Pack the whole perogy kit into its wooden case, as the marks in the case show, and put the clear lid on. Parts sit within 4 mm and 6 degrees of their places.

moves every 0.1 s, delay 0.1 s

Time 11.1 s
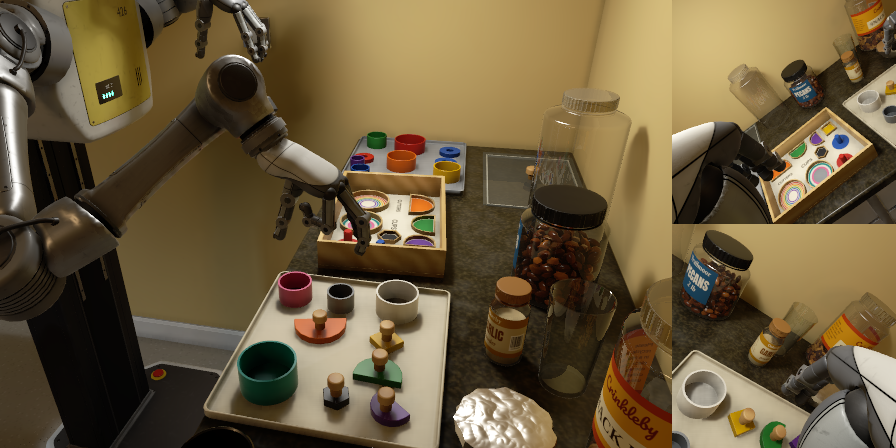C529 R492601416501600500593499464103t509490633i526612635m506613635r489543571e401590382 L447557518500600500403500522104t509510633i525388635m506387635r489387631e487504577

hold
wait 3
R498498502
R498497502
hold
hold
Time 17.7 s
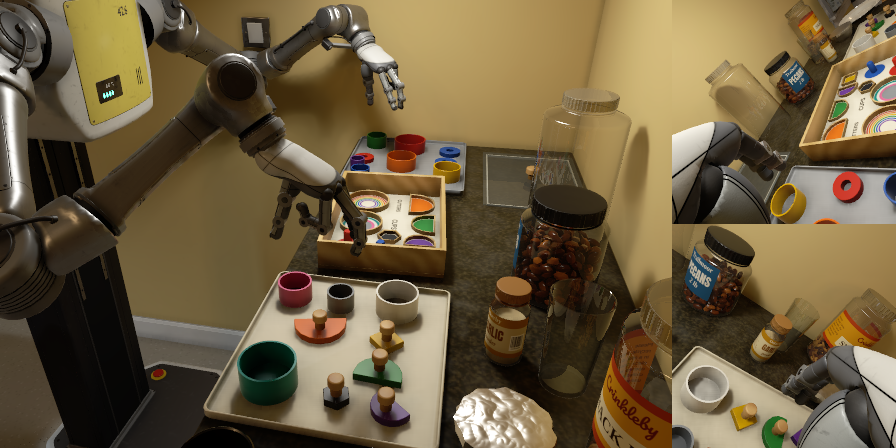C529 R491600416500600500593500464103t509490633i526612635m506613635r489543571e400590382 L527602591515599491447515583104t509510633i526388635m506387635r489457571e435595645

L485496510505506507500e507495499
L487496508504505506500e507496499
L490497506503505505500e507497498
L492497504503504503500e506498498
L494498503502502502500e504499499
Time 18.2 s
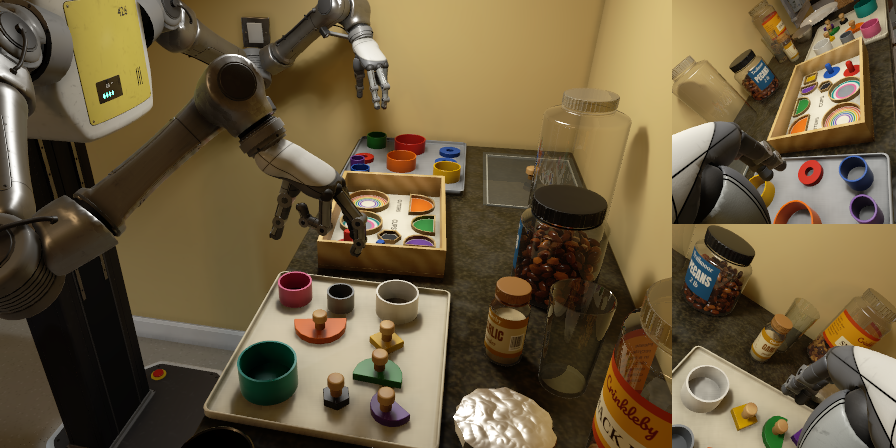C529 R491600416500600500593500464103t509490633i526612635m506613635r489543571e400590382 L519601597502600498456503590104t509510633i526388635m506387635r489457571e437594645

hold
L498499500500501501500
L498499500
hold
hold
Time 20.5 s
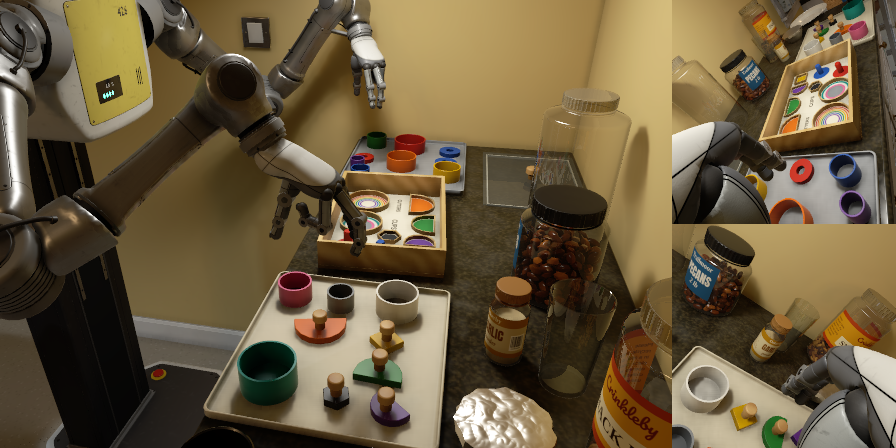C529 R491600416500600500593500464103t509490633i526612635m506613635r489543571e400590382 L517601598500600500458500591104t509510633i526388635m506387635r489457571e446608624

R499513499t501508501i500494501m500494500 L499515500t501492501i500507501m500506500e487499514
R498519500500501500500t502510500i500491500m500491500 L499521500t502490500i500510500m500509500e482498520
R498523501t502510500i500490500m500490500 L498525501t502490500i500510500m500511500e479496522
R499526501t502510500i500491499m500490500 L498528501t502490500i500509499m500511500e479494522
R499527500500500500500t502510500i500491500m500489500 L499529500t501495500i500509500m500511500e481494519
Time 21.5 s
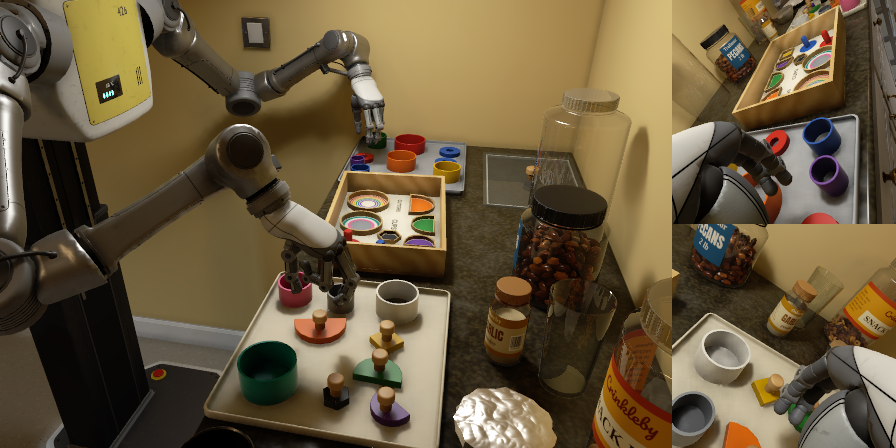C529 R491624416499600500593501463049t513518634i526584636m506584635r489543571e392600386 L518627598500600500458500591066t512490634i526408635m506408635r489457571e431608636

R498509500t500507499i499495499m500496499r500500499 L498511499
R499504500t500498500i500498500m500499500r501500500 Lr500501501
Rt500501500i500497500m500497500 L499500500t500502500
Rt500503500m500498500
Rt501520496i499491498m500491497r500500498
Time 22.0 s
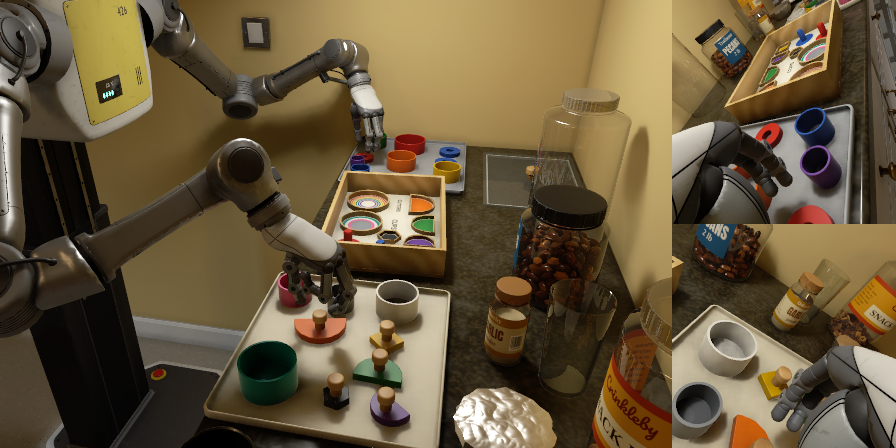C529 R491628416500600500593500463038t514523634i526577635m506578635r490543571e390602387 L517632598500600500458500591064t512489634i526409635m506409635r489457571e429610635

Rt500501500i500499500m500499500r499500500
Rt500503500i500498500m500498500
R499499499t498491502i501504501m500504502
R499499498
hold
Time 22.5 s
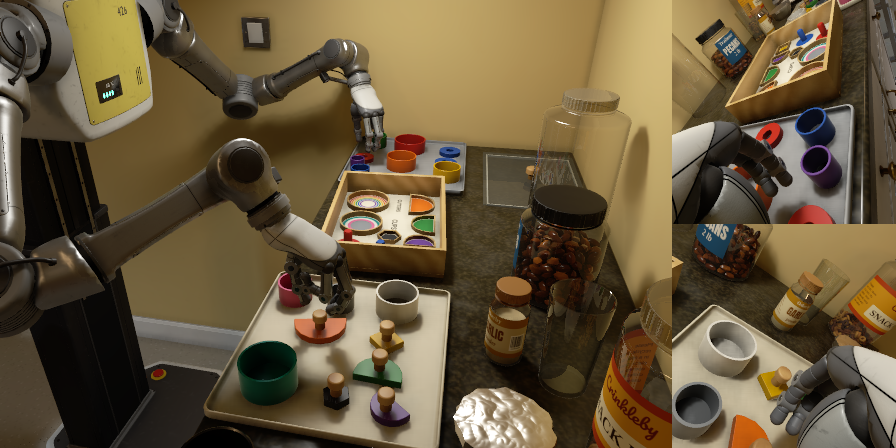C529 R491628416500600500593500463030t515528634i526575635m506575635r489543571e390602387 L517632598500600500458500591064t512489634i526409635m506409635r489457571e429610635

Ri500501500
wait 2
L499504500t500498500i500501500m500501500
L498508500t500493500i500503500m500503500r500499498
L498512500t500498500i500501500m500501500r500499500
L499514499t500501500
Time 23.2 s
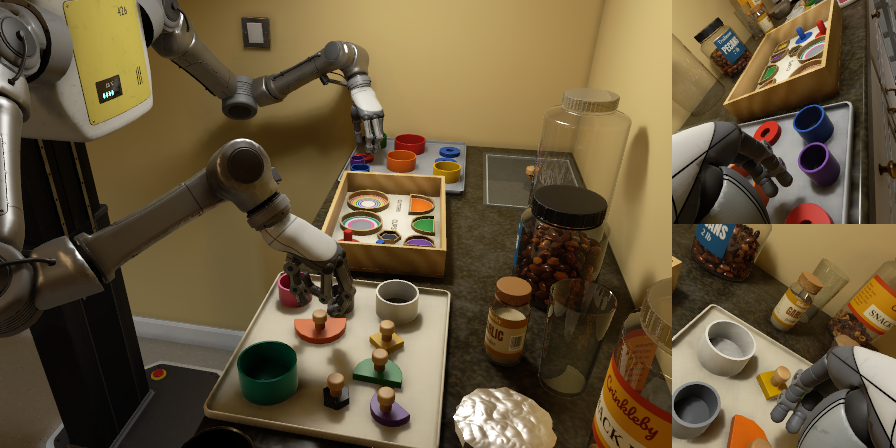C529 R491628416500600500593500463035t514525634i526576635m506576635r489543571e390602387 L517634598500600500458500591059t513486634i526411635m506411635r489456570e428611635

L499514499r500500501
L499511500t500499500i500502500m500502500
L498508500t501494500i500506500m500506500
L498505500t501495500i500509500m500509500
L499502500t501496500i500505500m500505500
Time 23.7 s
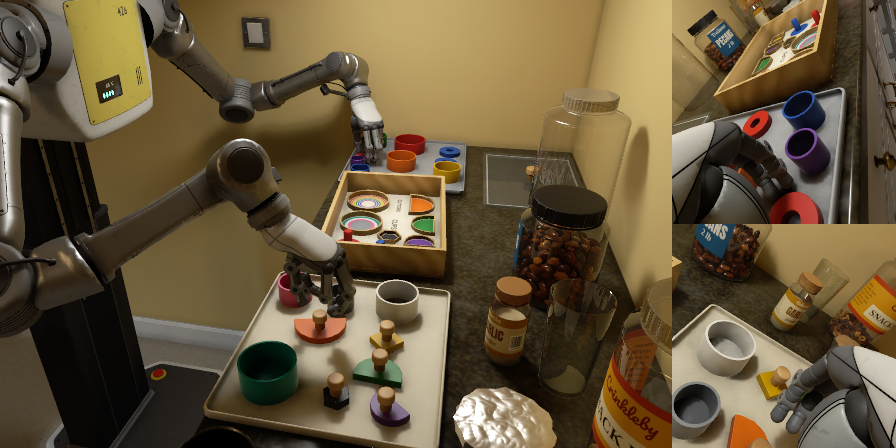C529 R491628416500600500593500463035t514525634i526576635m506576635r489543571e390602387 L517641598500600500458500591056t513485634i526413635m506413635r489456571e426613634

Lt501496500i500505500m500505500
L499501500t500499500i500501500m500501500
Lt500495499i500503499m500503499r500500498
Lt500493499r500500497
L499499501t500492499i499504499m500504499r500500497
L499491500t500493499i499504500r500500497
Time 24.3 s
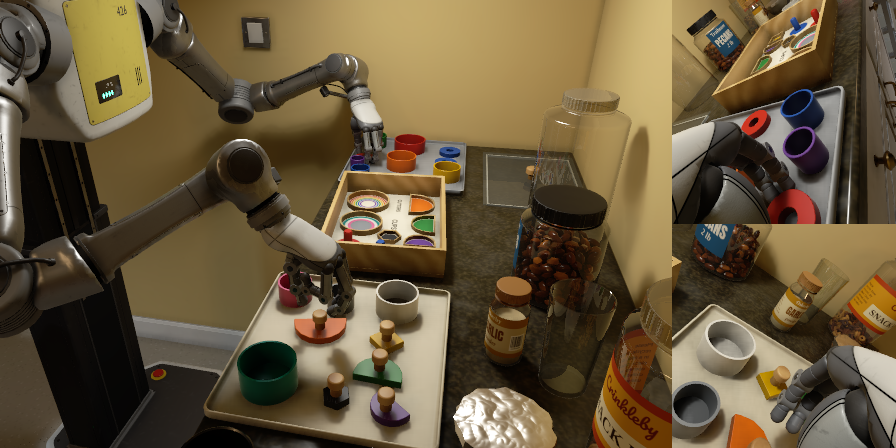C529 R491628415500600500593500463035t514525634i526576635m506576635r489543571e390602387 L517641598500600500458500591048t513482634i526418635m506417635r489456570e426613633

L499480499t500493499r500500497
L498470496t500493500i500504500r500500497e509495502
L497466489
L496470473499501500500t500493500r500499497
L495477457t500493499
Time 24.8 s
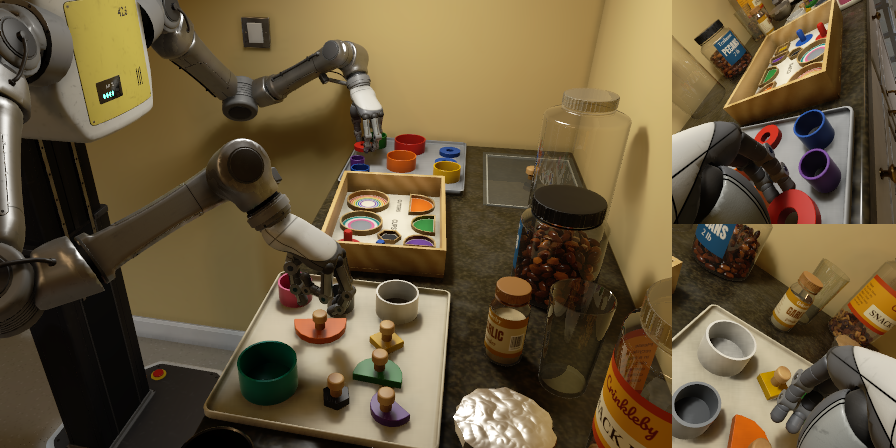C529 R491628416500600500593500463035t514525634i526576635m506576635r489543571e390602387 L517630596500600500458500591047t513482634i526418635m506418635r489456565e429611635

L495486449
L494493446t500493499r500499499e516510476
L493497445500501500500e515512472
L493499446e515510472
L494499446500501500500e515509471
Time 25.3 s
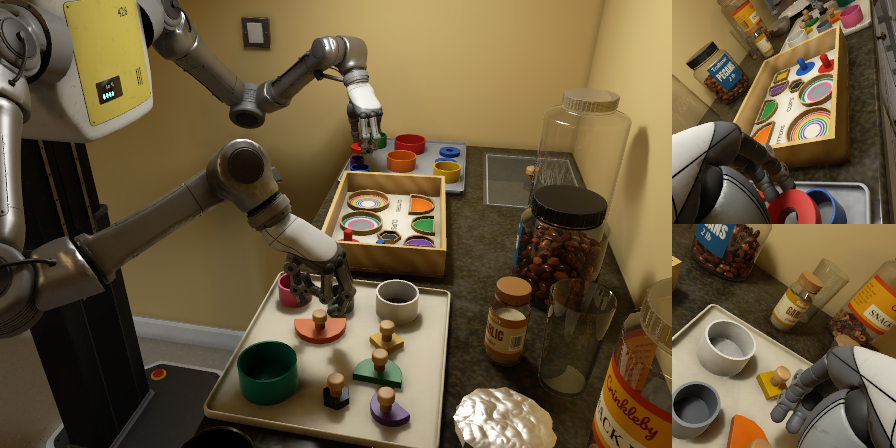C529 R491628415500600500593500463035t514525634i526576635m506576635r489543571e390602387 L514624569500600500459500591047t513482634i526418635m506418635r489454562e437614625

L494499447499501500500e515508470
L493499446499501500500t500493499e515508468
L493499447t500493499e515507467
L493499446500501499500t500493499e515506465
L494499446t500493499e514504464
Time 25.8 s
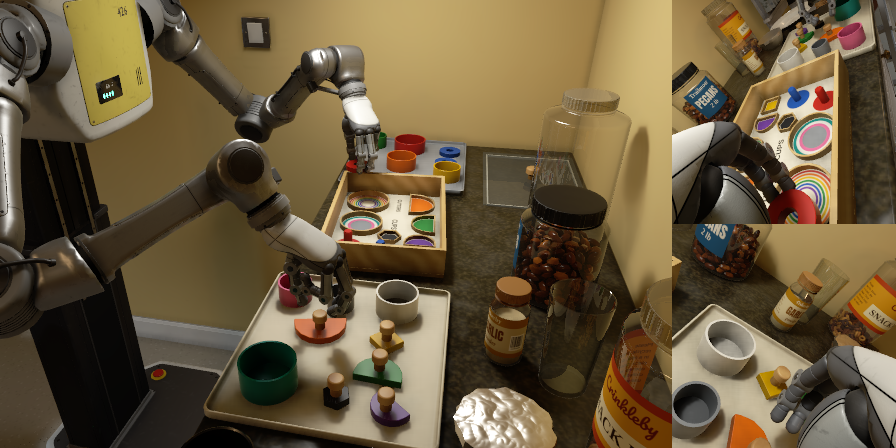C529 R491628415500600500593500463035t514525634i526576635m506576635r489543571e390602387 L510624539500600500460500592047t513482634i526418635m506418635r489454562e444619608

L494499447499501500500t500493499e513503463
L493499447499501500500t500493499e512502463
L493499447t500493499e511500462
L494499447499501499500t500493499e510499461
L493500448t500493499
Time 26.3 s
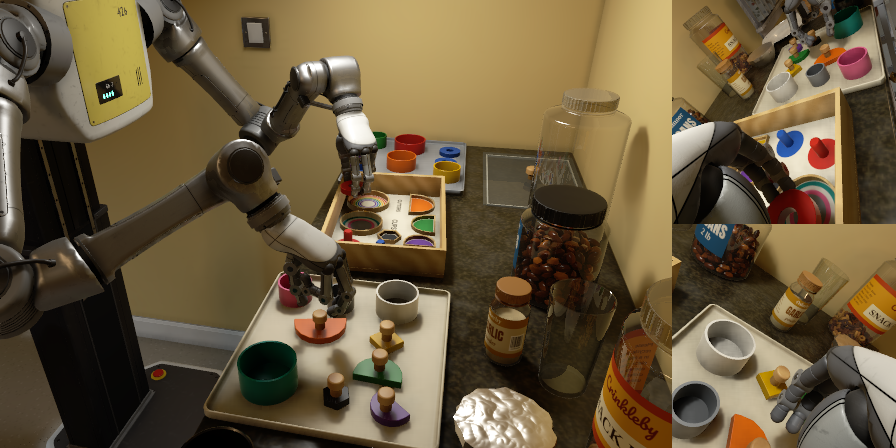C529 R491628415500600500593500463035t514525634i526576635m506576635r489543571e390602387 L506624506500600500462500592047t513482634i526418635m506418635r489454562e452620583

L493503450500501500500t500493499
L495509457t500493499e510493479
L496515467t500493500e507494490
R499499502 L498515484t500493500e500500496
L498511497t500493499e497503500
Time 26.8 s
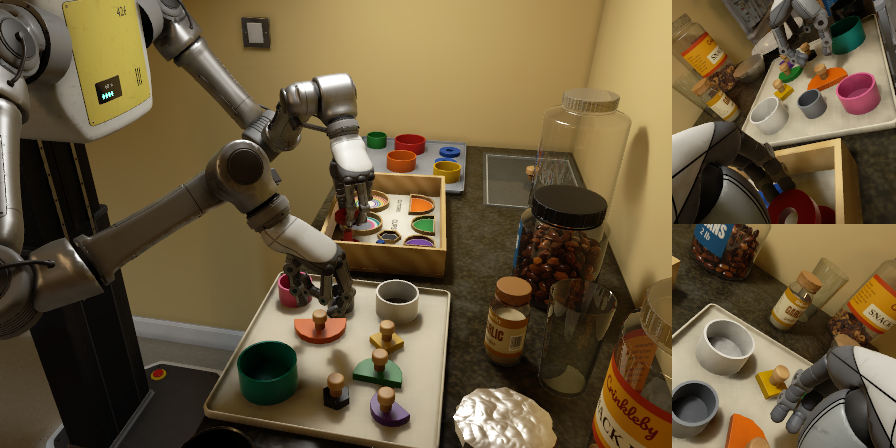C529 R491628415500600500593500463035t514525634i526576635m506576635r489543571e390602387 L504628484500600501463499593047t513482634i526418635m506418635r489454562e455618572

L499506502t500493499
Lt500493499
L499499502499500499500t500493499
Lt500493499
Lt500493499
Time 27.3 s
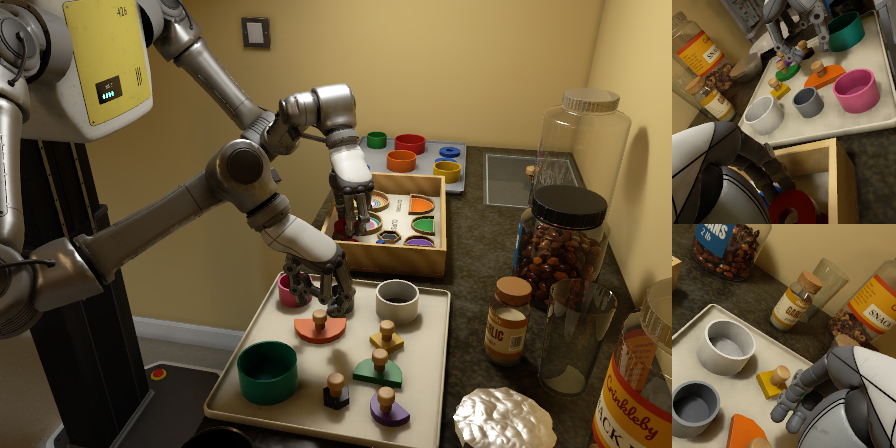C529 R491628415500600500593500463035t514525634i526576635m506576635r489543571e390602387 L504631483500600500463500593047t513482634i526418635m506418635r489454562e454619573

Lt500493499
Lt500493499
L500499502t500493499
L500499503t500493499
Lt500493499
Lt500493499
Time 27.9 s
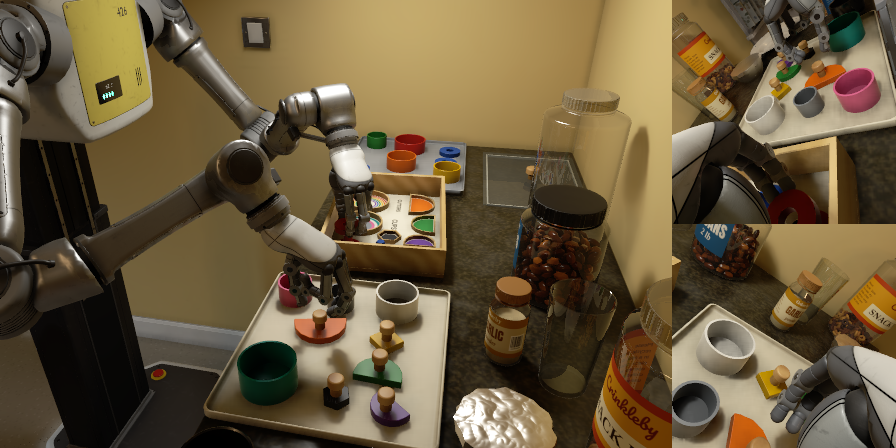C529 R491628415500600500593500463035t514525634i526576635m506576635r489543571e390602387 L504631483501600500463500593047t513482634i526418635m506418635r489454562e454619573

Lt499493499
Lt499493499
R499500501 L499500502t499493499
R499501502 L499501502500500501500t499493499
R500503502 L500502502499500501500t499493499
R500506502 L500502502t499493499
R499507502 L499503502t499493499
R498507502 L498505501t499493499
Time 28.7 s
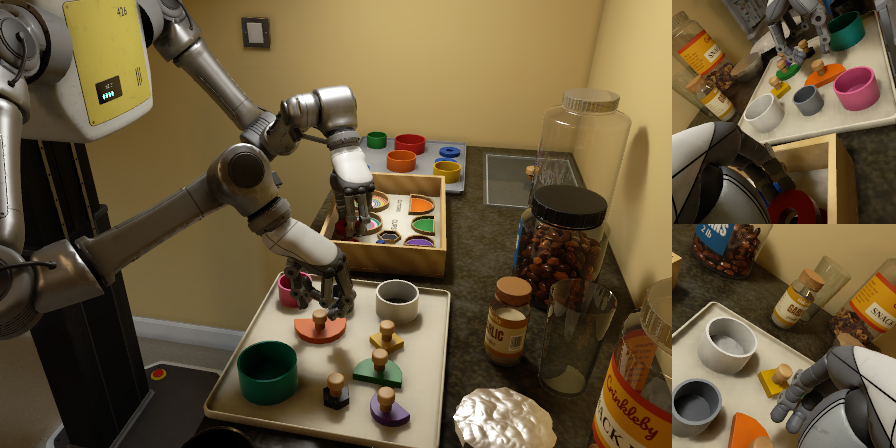C529 R491631415500600500593500463035t514525634i526576635m506576635r489543571e390603388 L504632484500600499463501593047t513482634i526418635m506418635r489454562e453619574

R499507501 L499507501t499493499
R499506501 L499509501t499493499
R499505501t501504500i500497500m500496500 L499511501t499493499
R499504501t501507500i500493500m500493500 L499511501t499493499
R500503501t502510500i500490500m500490500 L499509502t500496500i500502500m500501500
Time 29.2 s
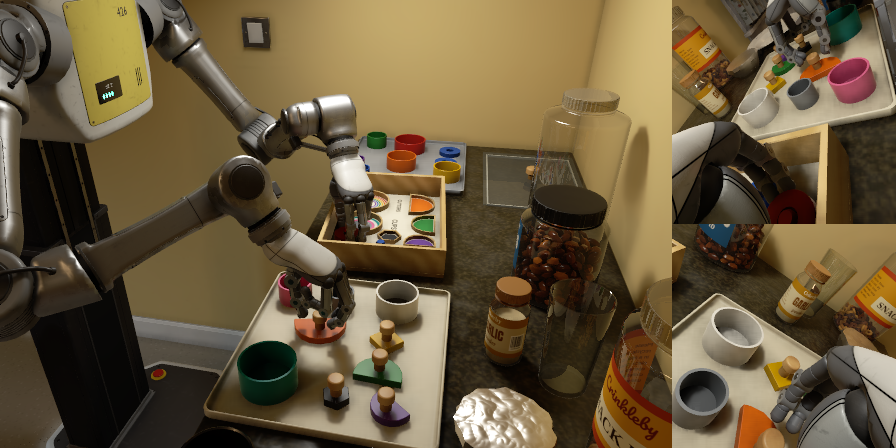C529 R491635415500600500593500463033t514526634i526576635m506576635r489543571e389605389 L504637483500600499463501593047t513482634i526418635m506418635r489454562e452621574

R500502502t501504500i500495500m500495500 L499507501t500500501i500501500m500501500
Rt501503500i500496500m500496500 L499504501t500501500i500499500m500499500
R499500501t500502499i499499499m500499499
Rt500506498i499497499m500498498r500500497 Lt500501499i500498500m500498500
Rt500505498
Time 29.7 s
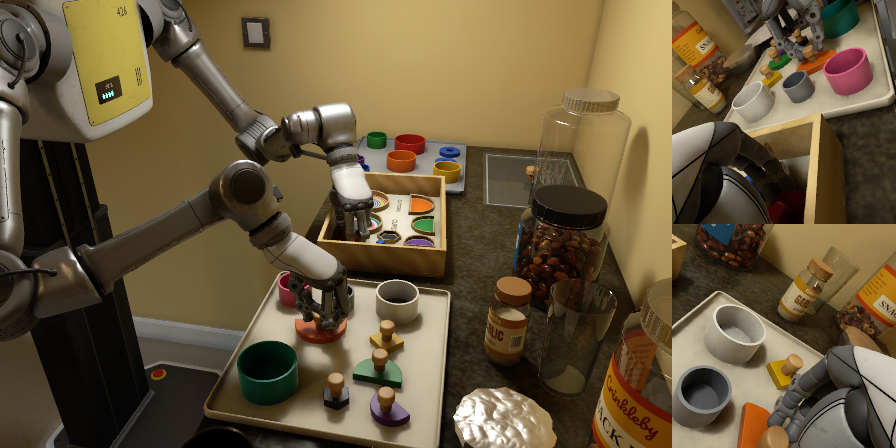C529 R491636415500600500593500463018t516533634i526568636m506566635r489543571e388605389 L504640483500600499463501593050t513483634i526417635m506417635r489454562e450622575

Rt500506499i500496500m500498500r500500497 Lt499505500i500495500m500495500
Rt500505499i500495499r500500497 Lt499504500i500495500r500501504
R499494501t500505499r500500497 L500495501m500496500r500501506
R499485501t500506499m500498500r500501497 L500487501r500501506
R500474503t500506499r500501497 L499478501r500501505
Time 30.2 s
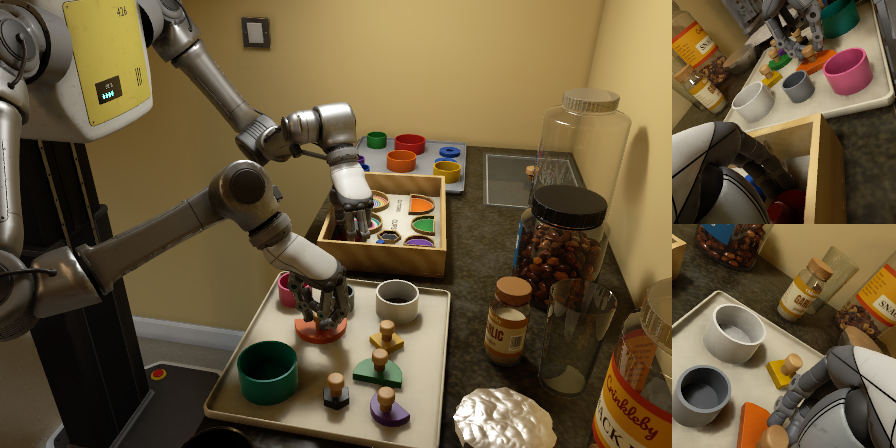C529 R491635415500600500593500463015t516534634i526567636m506564634r489544566e389604389 L504639483500600499463501593060t512488634i526412635m507411635r489455567e451621575

R501466505500498500500t500506499i499495499 L499470502
R505467515500495500500t500506499i499494499r500501498 L502468508500499500500t500502500i500497500m500497500
R514473530500492500500 L506470519500496500500t500503500i500496500
R520482543500488500500t500507498i499493498m500499499r500501499e537493511 L512478532500492500500
R523490549500485500500 L517488542500489500500r500500501
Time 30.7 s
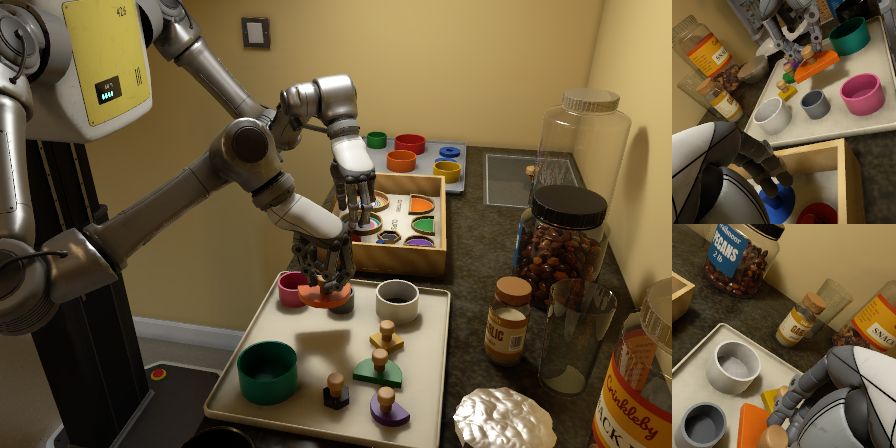C529 R496620424500600500596500472014t516534634i526567636m506563634r489545562e402600389 L506624489500600499459501591065t512490634i526408636m507408635r489456571e456617577

R523495550500484500500 L518495547501486500500
R522497549500483500500 L518497547501484501500
R522498548501482500500 L518498546500483500500e492503518
R521499546501481500500 L517499545501483500500e491504517
R520499545501481499500 L517500545501483500500
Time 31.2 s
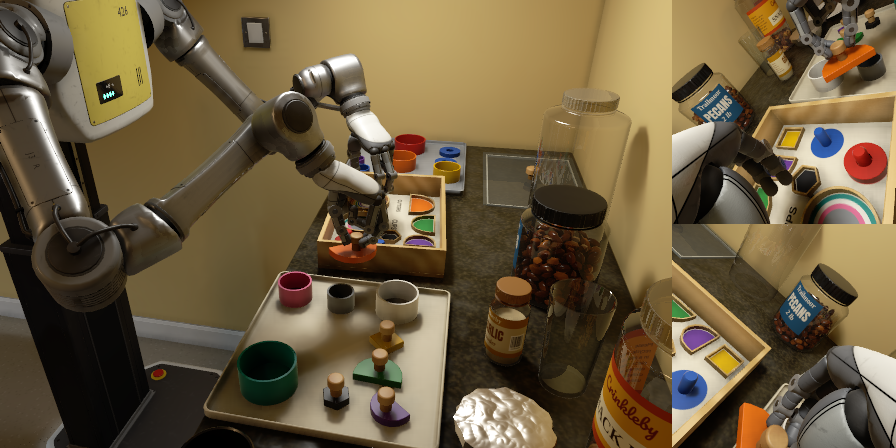C529 R508618448499600500600501500014t516534634i527567636m506562634r489546562e417598397 L516622511500600499437501578066t512491634i526408635m507408635r489456572e453618588

R520499544501482499500 L517500545501482500500
R520499543501482499500 L517499544501482500500
R520499543501481499500 L517500545501483500500
R520499542501481499500 L518500546501484499500
R520499542501482499500 L518501546501484499500
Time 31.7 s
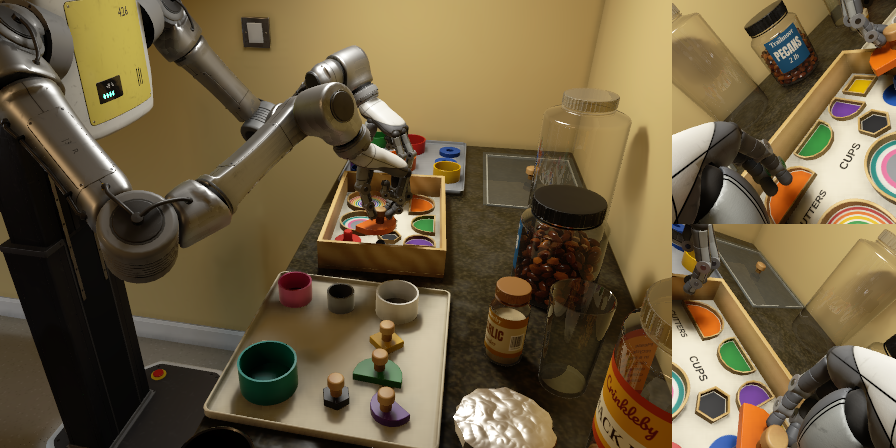C529 R520618472499600500594501535014t516534634i527567636m506562634r489546562e432594409 L526622535499600499415500553066t512491634i526408635m507408635r489456572e450619597

R520499543501482500500 L517503544500486500500
R521499545501481500500 L516505541500489500500
R522499546501482499500 L512507532501492500500
R522499547501482499500 L506509518501495499500
R522499547501483499500 L501506507
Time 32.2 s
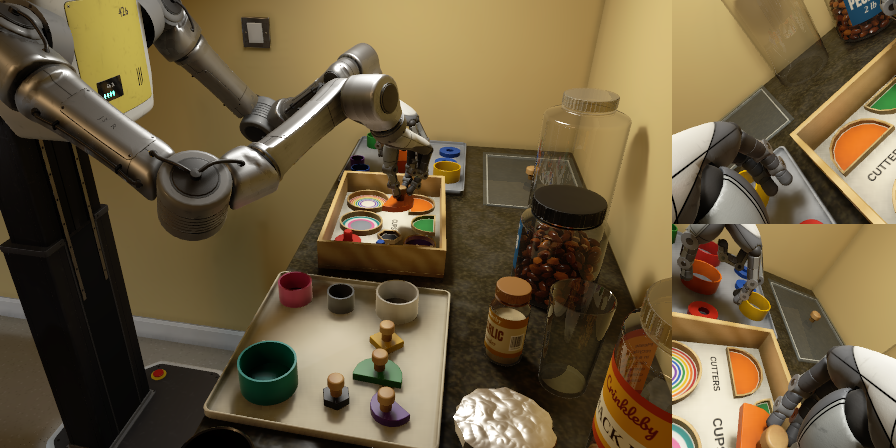C529 R533618496498600500576501565014t516534634i527567636m506562634r489546562e448586425 L536625558499600499405499532066t512491634i526408635m507408635r489456572e447618605

R522500547501485499500
R521505546501487499500
R519511541501489499500
R514518529501493499500
R505523512501497499500
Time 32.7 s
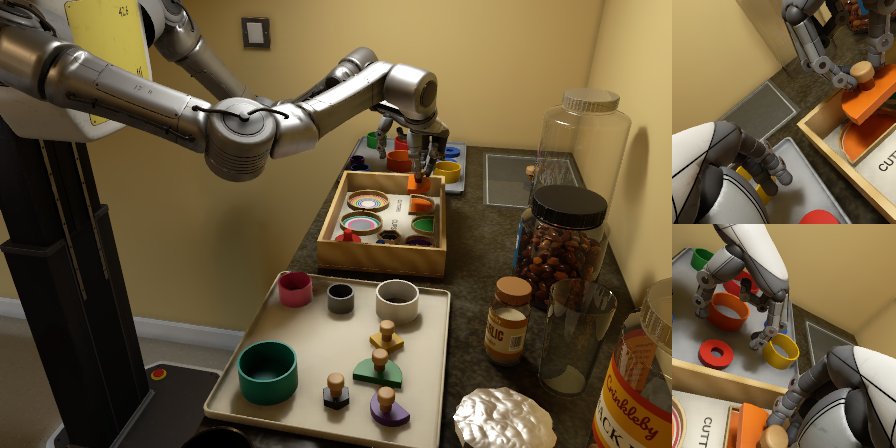C529 R545621521498600500554501584014t516534634i527567636m506562634r489546562e460575452 L537627560500600500405500530066t512491634i526408635m507408635r489456572e446619606

R500521500
R498515497
R498508498
L499499500
hold
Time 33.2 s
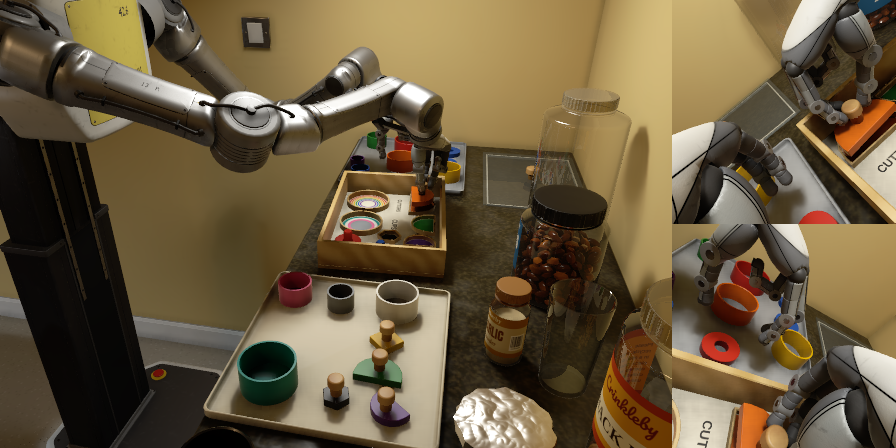C529 R547631525499600501552500585014t516534634i527567636m506562634r489546562e460576460 L537626559500600500405500530066t512491634i526408635m507408635r489456572e446619605

R498499499500500499500
hold
hold
hold
hold
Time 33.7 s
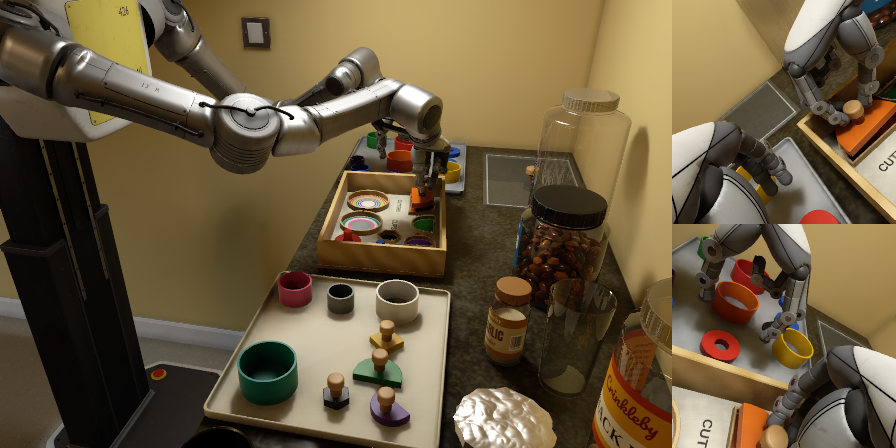C529 R548631525499600501552500585014t516534634i527567636m506562634r489546562e460577459 L537627560500600500405500530066t512491634i526408635m507408635r489456572e446619606

R497498499 L498499498
L498498497
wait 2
L499499499
hold
R498499499500503500500 L499502499
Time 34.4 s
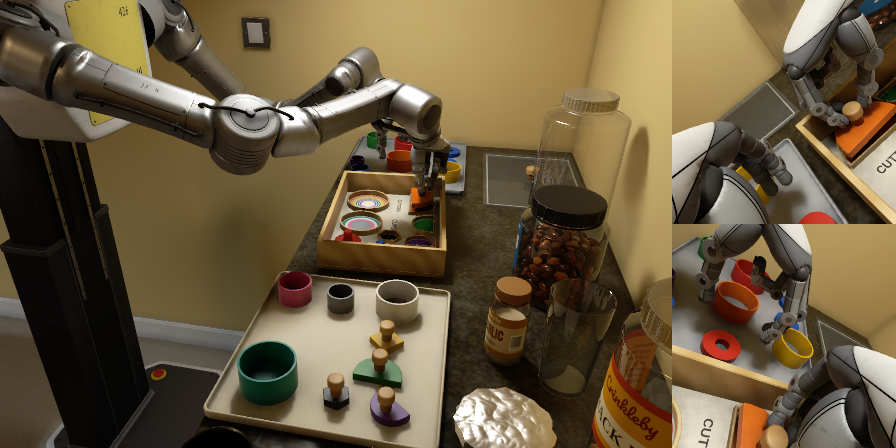C529 R547631524499600501552500585014t516534634i527567636m506562634r489546562e459577459 L537626559500600500405500530066t512491634i526408635m507408635r489456572e446619605

R498500499499506501500 L499506499
R498502499499506500500 L498511500
R499502499 L498515500
R498503499 L498517499
R498503499 L499517498500499500500
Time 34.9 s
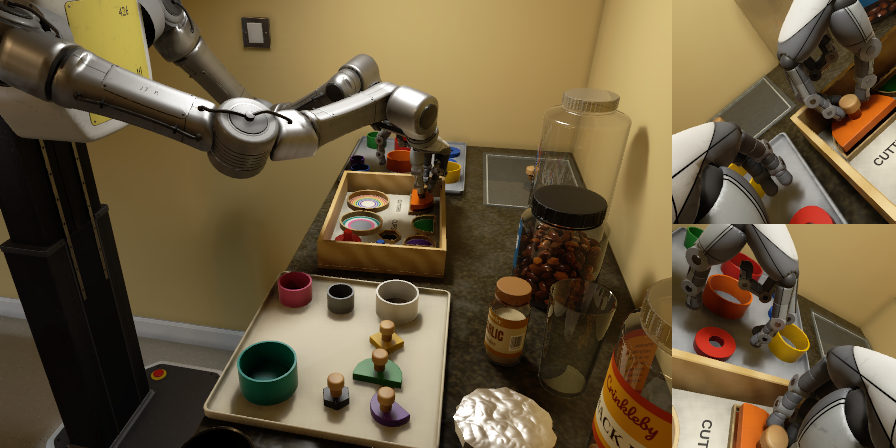C529 R547632524499600500558501581014t516534634i527567636m506562634r489546562e459578459 L537632559500600500405500530066t512491634i526408635m507408635r489456572e444620605

R498504499 L499516499
R498504499t502506499i498493498 L498514499500500500500t500499500
R498503499t501503499i499497499 L498511500t501495500i500504500m500504500
R498502499t500500499i501500500 L499507500t501492500i500507500m500507500
Rt500499500i500501500m500501500 L499503499t502490500i500510500m500510500
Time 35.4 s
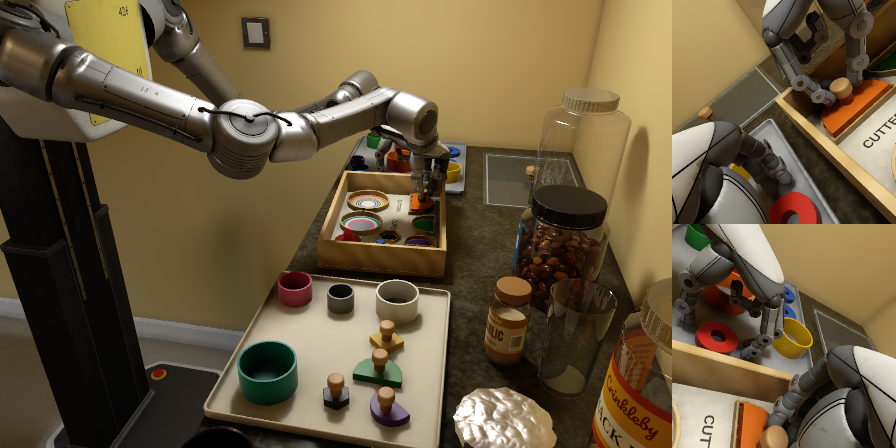C529 R548635524499600500558501581014t516534634i526567636m506562634r489546562e458579460 L537640559500600500405500530064t512489634i526409635m507409635r489456572e441622604

Ri500501500 Lt501496500i500505500m500505500
Rt500499500i500501500m500502500 Lt500497500i500505500m500505500
Rt500499500i500502500m500503500 Lt500501500i499501500m500501500
Rt499495500i500505500m500507501r500500501 Lt500496500i499503500m500503500r500500498
Rm500508501r500498505 Lt500494499i499503499r500500497
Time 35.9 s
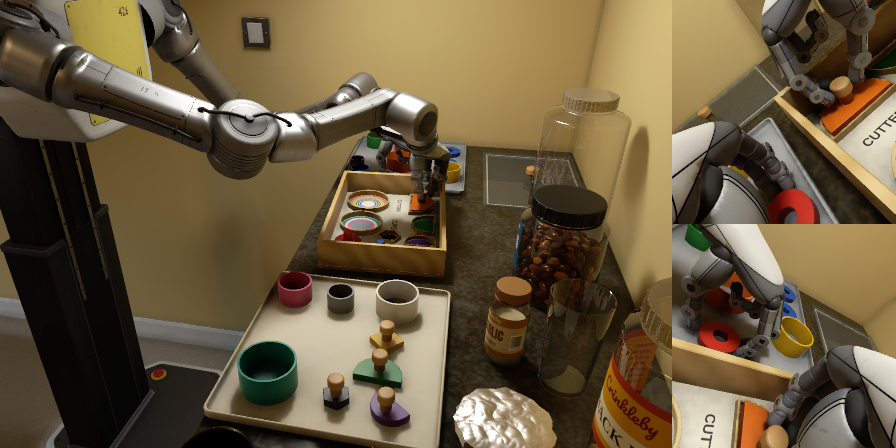C529 R548635524499600500558501581018t516532634i527569636m506564634r489546562e458579460 L537641559500600500405501530050t513482634i526416636m506415635r489456572e440623604

R498493499t500497500i499503499r500499506 L498495500t500493499i500504499m500504499r500500497
R498484499t500501500i499499500m500501501r500499506 L498486500t500494499i500505499m500505499r500500497
R497476494t500499500i499501500m500503501r500499504 L499475499t500494500r500500497
R495471485t499497500i500503500m500504500r500499503e505490482 L499467499t500494500r500500497
R492475472e502493470 L494467489500503500500t500494499i499503500r500500497
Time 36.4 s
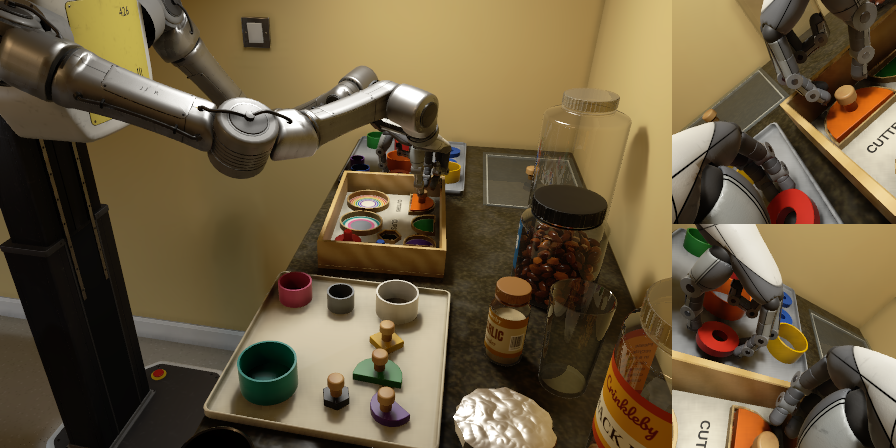C529 R547630524499600500558501581027t515529634i526573636m506572635r489544569e459578457 L537636559500600500405500530048t513481634i526418635m506416635r489456567e442621605

R489484458500499501500 L488472473500507500500t500493499r500499497
R488492449 L483481460501510500500
R488497447501499501500 L480489454501513500500
R488499447500498500500 L479495452500516501500t500493500i500503500r500499498
R488500447500498500500 L479498452499517501500t500493500
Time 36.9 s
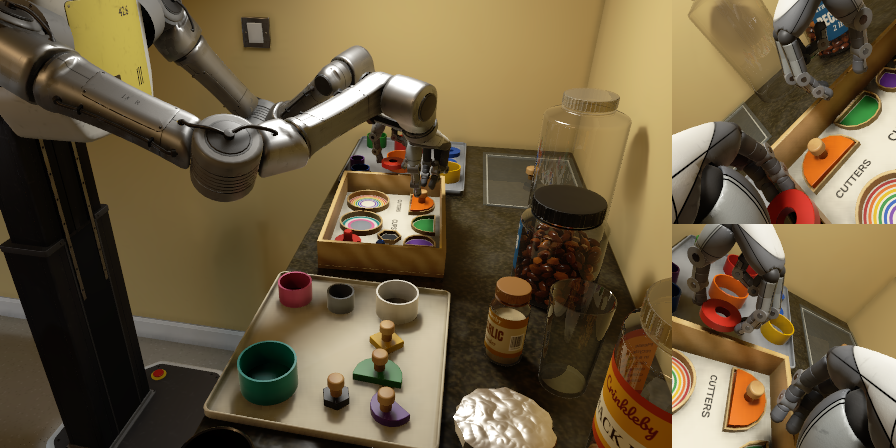C529 R542622502499600500557500582034t514525634i526576635m506576635r489543571e455579435 L530624544501600501410500543048t513481634i525418635m506417635r489455563e448619600

R487500448 L480499453499518500500t500493499
R488500448500499501500 L480499453499518500500t500493499
R488499448500498501500 L480499454500518500500t500493499
R488499448500498501500 L480499455500518500500t500494499
R488500448500498500500 L479499453499518501500t500494499
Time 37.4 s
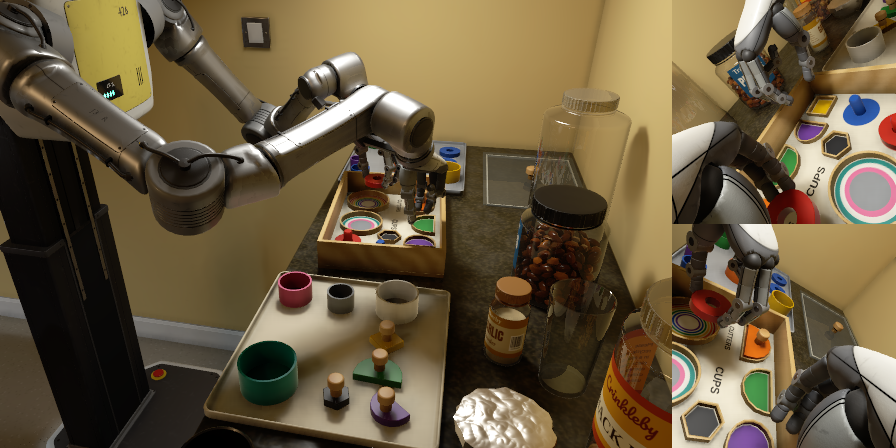C529 R536622474500600500555500584034t514525634i526576635m506576635r489543571e445581415 L519623519500600501429500571048t513481634i526418636m506417635r489454561e452619591

R488499449 L479499452499517501500t500493499e509498474
R488499449500499501500 L479500452499516500500t500493499e507498472
R488499448500498501500 L479502452499515500500t500493499e506497472
R488499449 L482507459499512500500t500493499
R489499450500498500500 L485514468499509500500t500493499
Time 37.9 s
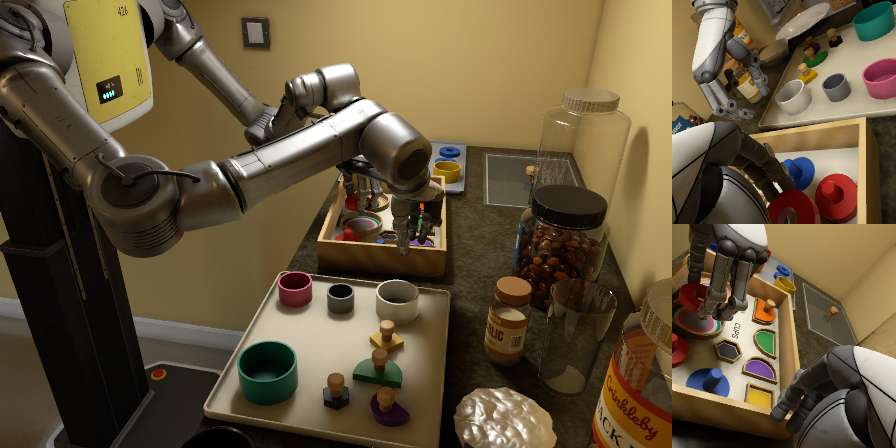C529 R529622445500600500552500585034t514525634i526576635m506576635r489543571e435579399 L508624492500600500455499589048t513481634i526418636m506417635r489454561e456617577

R489499451 L490515481499505500500t500493499
R488499450499499500500e490490484 L496512495t499494499
R488499451499498500500e492488486 L499507501t499494499
R489498451 Lt499493499
R489499450500499501500 Lt499493499
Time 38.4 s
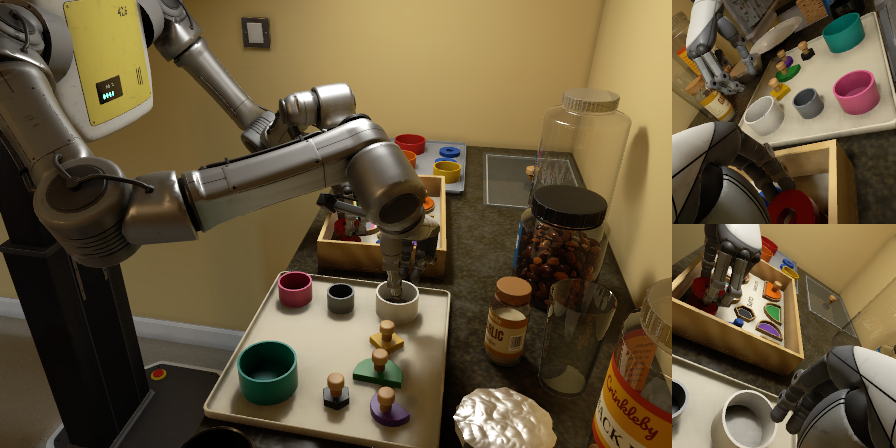C529 R523622417500600500549500587034t514525634i526576635m506576635r489543571e426575389 L504631483500600500463500593048t513481634i526418636m506417635r489454561e454619573

R488499449500499501500 Lt499493499
R488500450499499500500 L499499501t499493499
R489501451499499500500 Lt499493499
R489504454 Lt499493499
R490509459499499500500 Lt499493499
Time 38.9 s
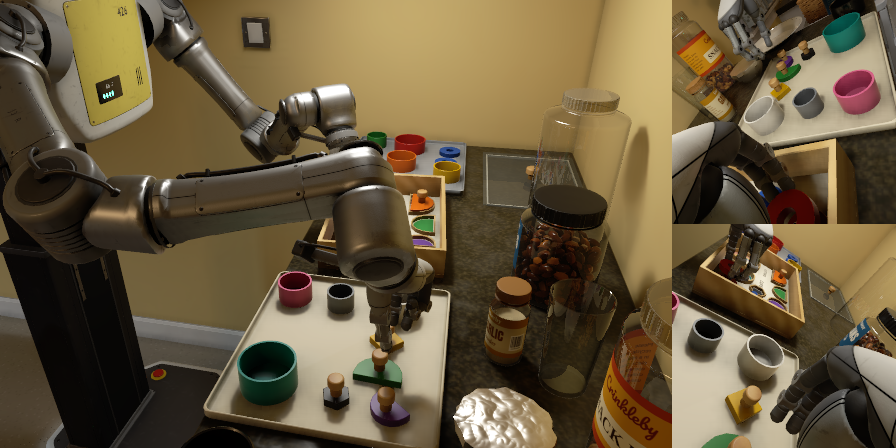C529 R516623388500600501547499588034t514525634i526576635m506576635r489543571e423570385 L503631482500600500463500593048t513481634i526418636m506417635r489454561e454619573

R492512471 Lt499493499
R496511487 Lt499493499
R498506497 Lt499493499
Lt499493499
Lt499493499
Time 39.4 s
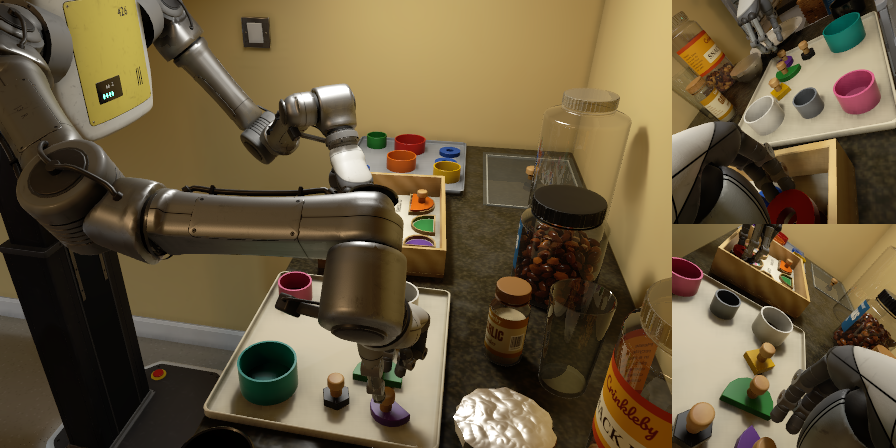C529 R513628374500600501546500589034t514525634i526576635m506576635r489543571e426569386 L504631483500600500463500593048t513481634i526418636m506417635r489454561e454619573

Lt499493499
Lt499493499
Lt499493499
R499499503 Lt499493499
R499498504 L499499503t499493499
R499498505 L500499504t499493499
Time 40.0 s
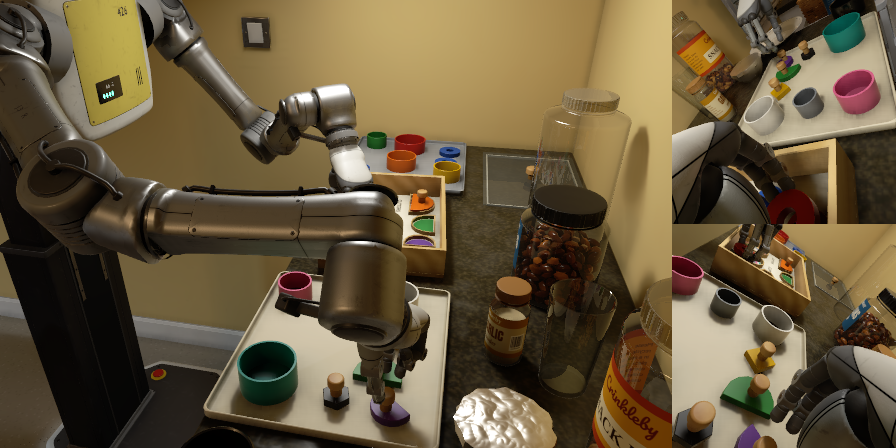C529 R513629375500600500547500589034t514525634i526576635m506576635r489543571e426569386 L504631483500600500463500593048t513481634i526418636m506417635r489454561e454619573

Lt499493499
Lt499493499
Lt499493499
Lt499493499
R499499501 L498500501t499493499
R499502501 L498501502500501499500t499493499
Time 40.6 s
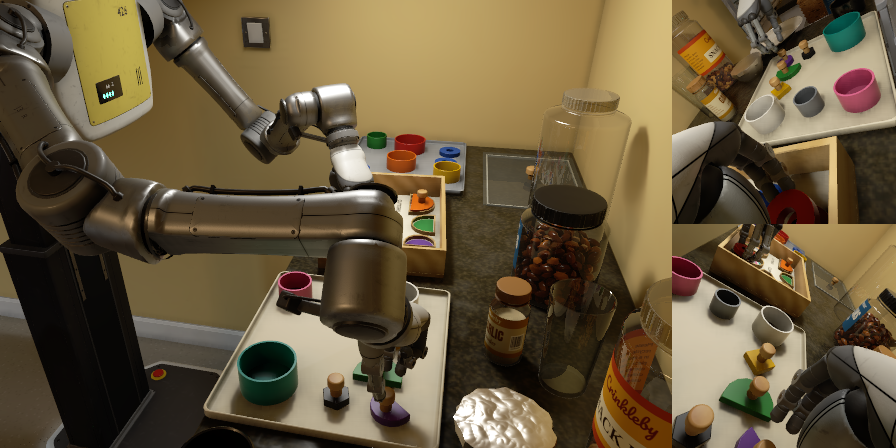C529 R514629375500600500547500589034t514525634i526576635m506576635r489543571e426569386 L504631483500600500463500593048t513481634i526418636m506417635r489454561e454619573

R498505502 L499501502t499493499
R498507502 L500502502t499493499
R498508501 L499503502t499493499
R499508502 L499505501t499493499
R499507502t501504500i500496500m500498500 L499506501t499493499
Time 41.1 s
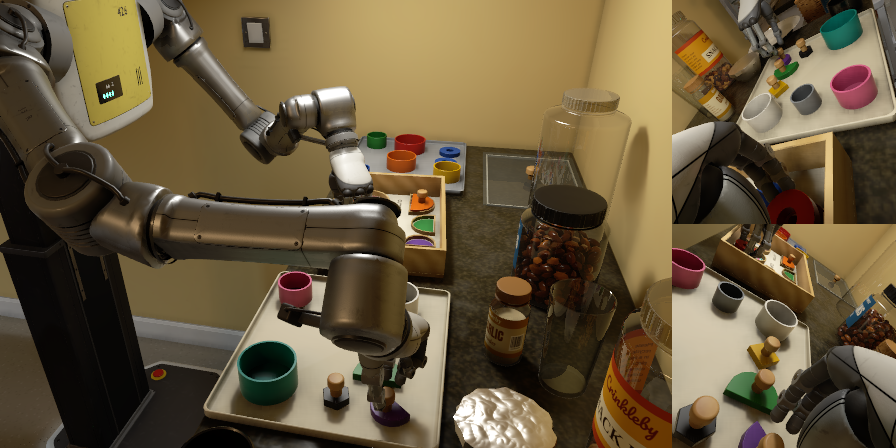C529 R514633375500600500547500589034t514525634i526576635m506576635r489543571e427571388 L504633483500600500463500593048t513481634i526418636m506417635r489454561e453619574

R498505502t501506500i500493500m500494500 L499508502t499493499
R498503502i500493500m500491500 L499508502t499497500i500502500m500502500
R498502502t501505500i500494500m500496500 L499507501t500501500i500501500m500501500
Ri500495500m500496500 L499504501i500499500m500499500
R498499502t501503500m500497500
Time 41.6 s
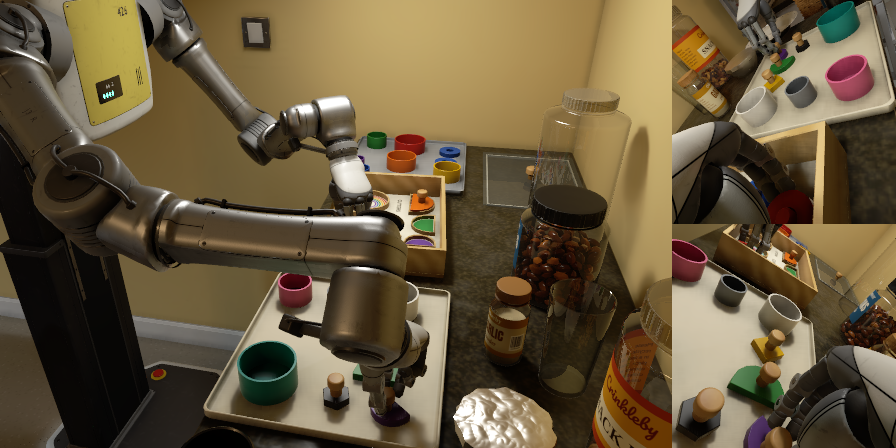C529 R514636375500600500547500588019t516532634i526568636m506568635r489543571e428572389 L504637484500600500463500593049t513483634i526418636m506416635r489454561e452620575

R498499502t500501499i499498499m501500500 Lt500501500i500498500m500498500
Rt500503499i499498499m500500499r500500498 Li500498500
Rt500504499r500500497 Lt499505500i500495500m500495500
Rt500505499i500497499m500498499r500500497 Li500495500m500496500r500501505
R498493502m500498500r500500497 L499495501r500502507
R498484502t500504499r500501497 L499486501t500501500r500502507
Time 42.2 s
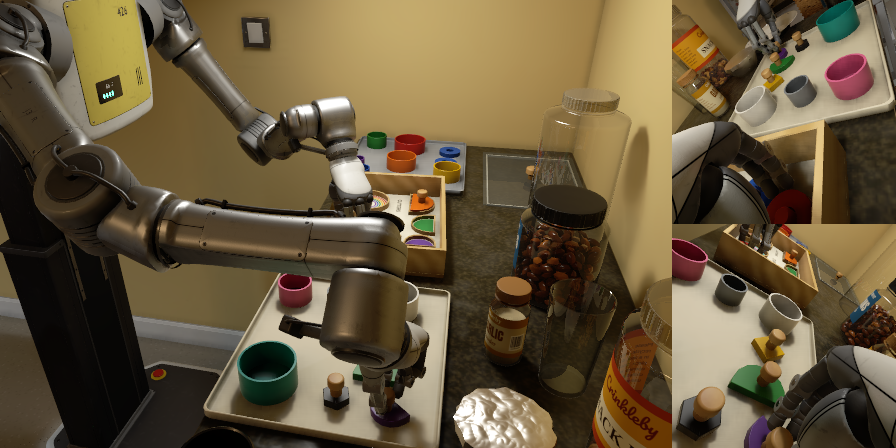C529 R514636375500600500547500589017t516534634i526566635m507567634r489543568e428572389 L504637484500600500463500593059t512487634i526412636m506411635r489455564e451621575

R498474504500501500500t500504499 L499477502t501495500i500504500m500504500r500501506
R499467506500504500500t500504499r500501498e492489489 L500469503t500496500i500501500m500501500r500500503
R501468515500509500500 L500470515500498500500t500492500i500503500m500503500r500499499
R504474527500514500500t500505499 L501478534500495500500t500499500i500502500m500502500r500500501
R506482536500517500500t500506499r500501499 L503487548500493500500t500498500r500500501
